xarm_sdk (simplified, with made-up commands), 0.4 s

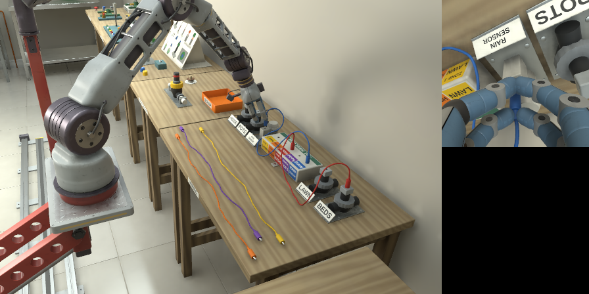R 923 201 946, 37 -17 -91, 43 91 0, 0, tips 18 -4 145, 18 5 145, -18 8 146, -18 -9 147. Base. Camera 240 -952 1602, 35 78 -51, 92 -40 2
arm.set_servo_cartesian([923.3, 201.4, 946.1, 179.8, 24.0, 154.7])
arm.set_gripper_position(0)
arm.move_thumb(18.4, -3.6, 145.1)
arm.move_index(18.4, 5.1, 145.0)
arm.move_middle(-18.4, 8.1, 146.4)
arm.move_ring(-18.4, -8.7, 146.5)
base.move(0.0, 0.0, 0.0)

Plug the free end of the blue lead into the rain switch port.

arm.set_servo_cartesian([923.0, 201.4, 930.7, 179.8, 24.0, 154.8])
arm.set_gripper_position(2)
arm.move_thumb(18.4, 29.3, 120.6)
arm.move_index(18.4, -39.4, 106.4)
arm.move_middle(-18.4, -39.5, 105.3)
arm.move_ring(-18.4, 39.4, 105.2)
base.move(0.0, 0.2, 0.0)
